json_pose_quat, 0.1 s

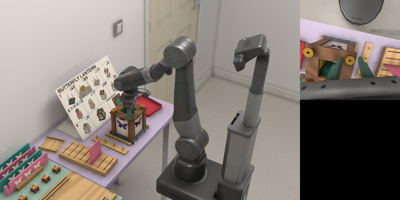R 422 -61 175, 0 0 -100, -28 96 0, 40. Base. Camera -444 1200 1378, 42 -69 -59, -85 -52 1
{"arm": {"position": [0.422, -0.061, 0.175], "rotation": [0.000, -0.141, 0.990, 0.002], "gripper": 0.040}, "base": [0.000, 0.000, 0.000]}

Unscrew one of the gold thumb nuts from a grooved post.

{"arm": {"position": [0.422, -0.061, 0.162], "rotation": [0.001, -0.136, 0.991, -0.002], "gripper": 0.000}}
